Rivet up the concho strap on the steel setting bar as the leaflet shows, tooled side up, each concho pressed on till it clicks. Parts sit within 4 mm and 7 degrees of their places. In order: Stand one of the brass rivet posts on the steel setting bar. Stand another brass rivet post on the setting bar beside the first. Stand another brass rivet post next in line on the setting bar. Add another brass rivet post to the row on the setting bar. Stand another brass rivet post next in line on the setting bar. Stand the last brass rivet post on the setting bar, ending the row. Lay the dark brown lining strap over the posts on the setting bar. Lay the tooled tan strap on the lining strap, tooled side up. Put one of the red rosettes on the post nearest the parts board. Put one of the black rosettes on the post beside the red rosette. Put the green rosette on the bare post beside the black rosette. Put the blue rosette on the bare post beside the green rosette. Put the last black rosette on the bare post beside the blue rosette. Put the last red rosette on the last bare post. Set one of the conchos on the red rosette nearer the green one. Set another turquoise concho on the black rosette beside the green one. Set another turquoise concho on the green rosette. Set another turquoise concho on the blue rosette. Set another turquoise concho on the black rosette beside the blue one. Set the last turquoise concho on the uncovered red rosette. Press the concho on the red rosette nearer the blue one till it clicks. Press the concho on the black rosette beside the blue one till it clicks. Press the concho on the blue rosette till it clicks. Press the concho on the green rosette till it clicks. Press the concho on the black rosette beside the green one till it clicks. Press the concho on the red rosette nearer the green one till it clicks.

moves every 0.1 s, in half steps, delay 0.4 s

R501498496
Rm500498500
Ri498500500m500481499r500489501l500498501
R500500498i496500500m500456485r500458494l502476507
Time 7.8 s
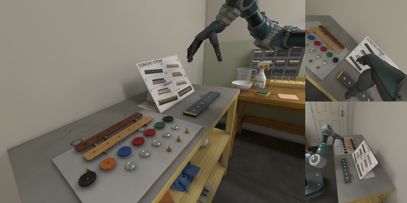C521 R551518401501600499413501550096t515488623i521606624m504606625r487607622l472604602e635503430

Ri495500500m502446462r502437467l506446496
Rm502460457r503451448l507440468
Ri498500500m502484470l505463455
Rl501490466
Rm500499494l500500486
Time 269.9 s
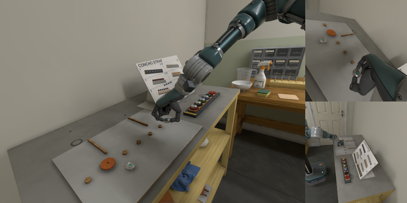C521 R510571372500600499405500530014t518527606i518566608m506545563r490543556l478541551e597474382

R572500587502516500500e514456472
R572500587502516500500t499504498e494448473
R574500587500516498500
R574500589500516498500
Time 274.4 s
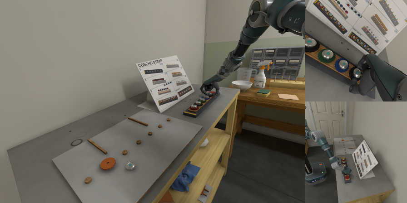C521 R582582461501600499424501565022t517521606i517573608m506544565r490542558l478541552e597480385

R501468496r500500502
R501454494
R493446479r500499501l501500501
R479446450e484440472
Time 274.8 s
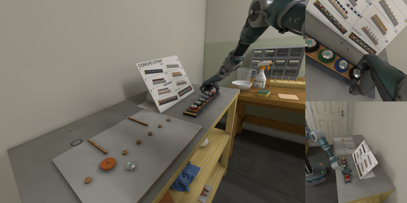C521 R582581461501600499424501564024t516520606i516574608m506544573r490541563l478540557e597480385

R467458422r500500501e487430463
R461476404e501436462
R458494399e515448464
R458502399e524458467
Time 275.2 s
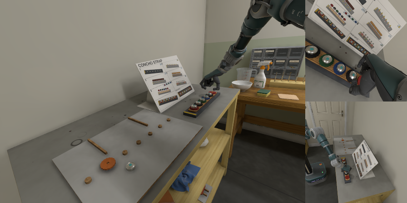C521 R581572459501600500424501564024t516520606i516574608m506543574r490540565l479539559e596474382

R456504399e536466471
R456502397e555476474
R462502410e568492483
R473502433e565508491
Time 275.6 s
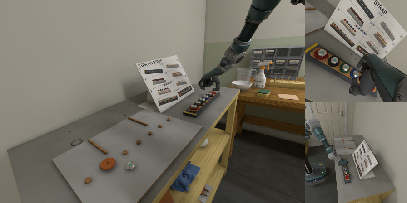C521 R572568440501600500424501564024t516520606i516574608m506543574r490540566l479539559e596459373

R481502452498500500500
R482504456e595548499
R480504454e605566502
R476504443498498502500e587568502
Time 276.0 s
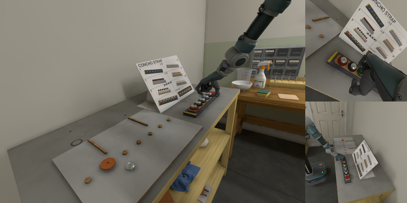C521 R564568421501600500424500564024t516520606i516574608m506543574r490540566l479539559e609453367

R465502422e563562504
R451502404
R442500401
R439500407
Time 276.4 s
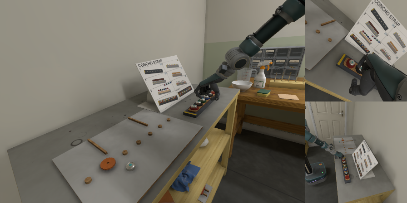C521 R560569412501600500424501565024t516520606i516574608m506543574r490540566l479539559e629462366

R434500414
R426500417500498498500
R419498422
R415498427
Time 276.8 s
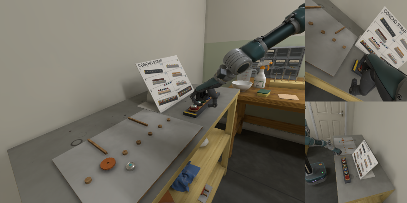C521 R550569394500600499424500564024t516520606i516574608m506543574r490540566l479539559e639475367

R416498429
R416496429e396684524
R415494427
R414494427502498500500e364614496
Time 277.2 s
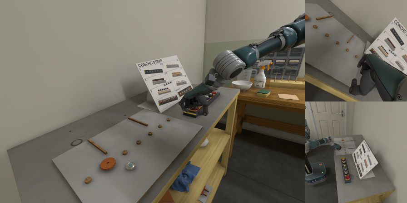C521 R534569377500600499423501564024t516520606i516574608m506543574r490540566l479539559e633495378

R415496427e365582488
R416496429e368560479
R415496427e371550471
R415496427502500502500e378536464
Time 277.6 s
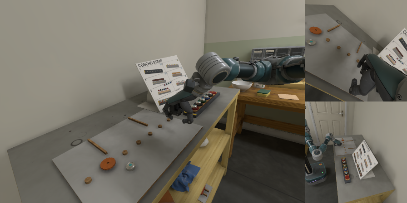C521 R516568363500600498424502565024t516520606i516574608m506543574r490540566l479539559e612533384

R418494428
R418498430
R418508430
R429522439
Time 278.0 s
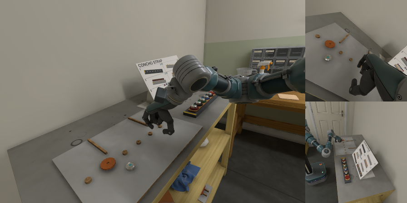C521 R498568349501600498423502564024t516520606i516574608m506543574r490540566l479539559e582548380

R456540461
R481548482
R495542493
R499530496
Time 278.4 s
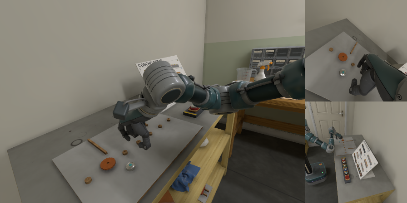C521 R480569335501600499423501564024t516520606i516574608m506543574r490540566l479539559e559552370

R502520498e511504505
R502512498e507500507
R500504498
hold
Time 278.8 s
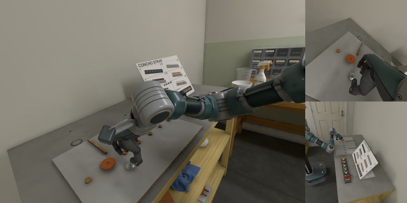C521 R476578331500600499423501564024t516520606i516574608m506543574r490540566l479539559e555556365

hold
hold
R502500498
hold
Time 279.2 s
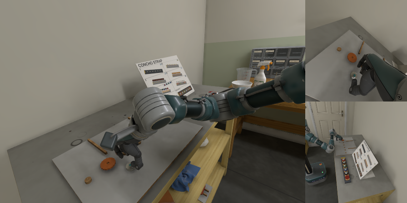C521 R476580331500600499423501564024t516520606i516574608m506543574r490540566l479539559e556556365

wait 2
R502506500
R506516503
R507526505
R507530505500502500500
R504528501
R502520498
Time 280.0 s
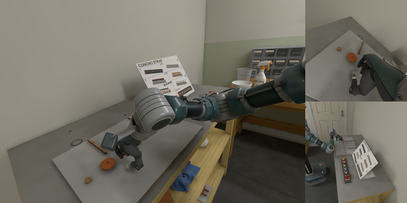C521 R476582332500600499423501564024t516520606i516574608m506543574r490540566l479539559e557557366

R500512498
R500506498
R502504498
hold
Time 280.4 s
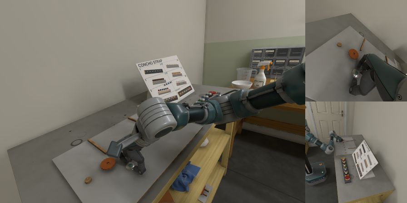C521 R477587333500600499424501565024t516520606i516574608m506543574r490540566l479539559e560559366

hold
Rt501504500i501496501
hold
Ri500495500
Rt500503500i500495500
Ri500495500
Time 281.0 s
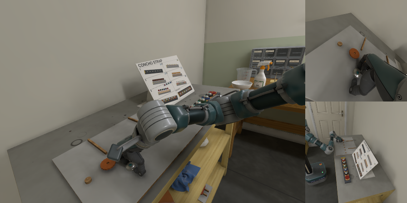C521 R477588333500600499424501565024t516520606i517574607m506543574r490540566l479539559e560559365

Rt500502500i500495500
Rt500502500i500496500
Rt501503500i501496500
Rt500499500i500500501
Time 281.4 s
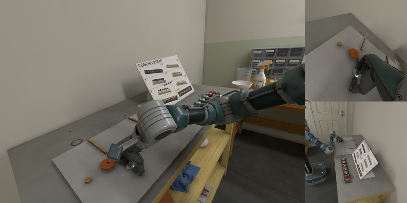C521 R477588333500600499424501565018t517524606i517570607m506543574r490540566l479539559e560559365

Rt500501499i500498499m500500499r500500499
Rt500504499i500496499m500500497r500500497l500500497
Rt501506498i501495498
Rm500500497r500500497
Rt501506499i501494499m500500497r500500497l501500498
Rt500505499m500500497l501501498
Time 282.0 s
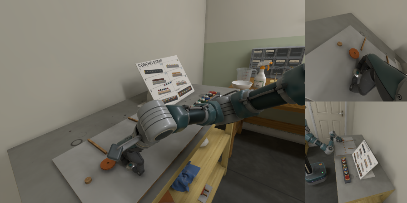C521 R477588333500600499424501565015t517525606i517567607m506543574r490540566l479539559e560559365

Rm500500497r500500497l500501498
hold
R501500496i501494498m500500497r499500497l500500498
R501492496
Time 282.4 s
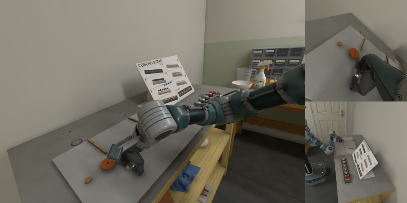C521 R477588333500600499424501565013t517527606i518566607m506543570r491540562l479539556e560559365

R501482496m500500497r500501498l500501498
R502468498
R502454498
R502438498m500501499r499501499l500501499
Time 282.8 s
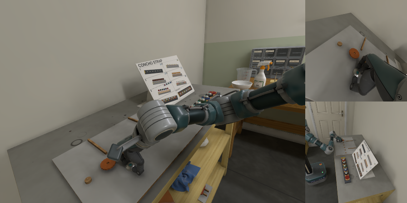C521 R477588333500600499424501565013t517527606i518566607m506544566r490540559l479540554e560559365

R514434512e492468519
R536442542502500498500
R555458567m500501500r500502499
R567478578
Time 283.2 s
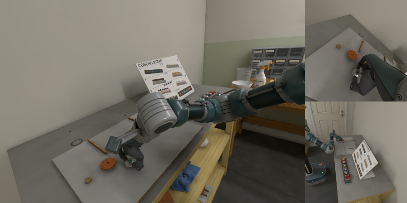C521 R477582333500600499424501565013t517527606i518566608m506544564r490541557l478541552e559558366

R569494581
R570500583
R570502583
R570502583e624448534
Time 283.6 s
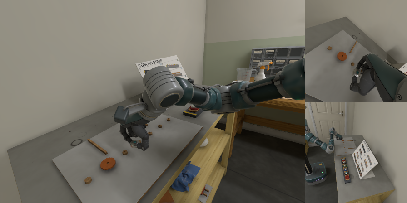C521 R483571341501600499424501565013t517527606i518566608m506545563r490542556l478542551e563552372

R570500583
R572500583498500500500
R572500583
R570500583
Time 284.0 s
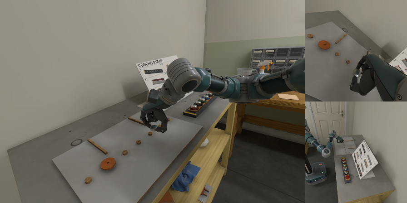C521 R498570359501600499424501565014t517527606i518566608m506545563r490543556l478542551e586546381

R570500583
R570500583
R570500585500502500500
R572500585
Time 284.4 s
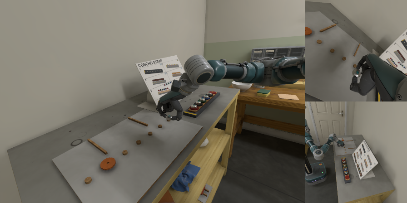C521 R513570377501600499424501565014t517527606i518566608m506545563r490543556l478542551e611531384

R572500585
R572500583
R570500583e523442475
R570500583
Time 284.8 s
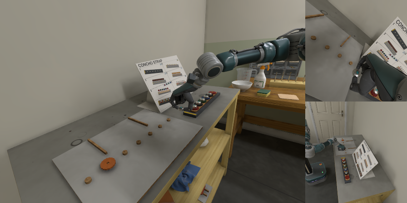C521 R528570395501600499424501564014t517527606i518566608m506545563r490543556l478542551e629508381

R570498585
R570500583
R570500583
R570500583
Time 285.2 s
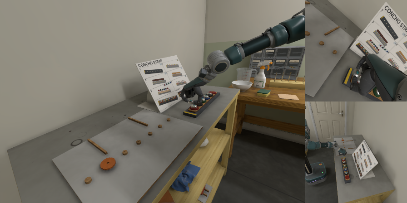C521 R543571413501600499424501564014t517527606i518566608m506545563r490543556l478542551e635490375

R570500583
R569500581
R567500582
R567500582
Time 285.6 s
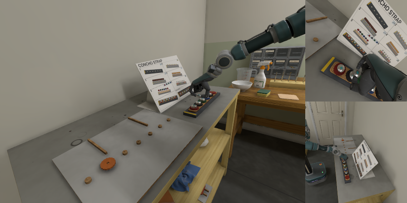C521 R558571431501600499424501565014t517527606i518566608m506545563r490543556l478542551e637485373

R567502582
R568502584502500500500
R560510575
R548520558
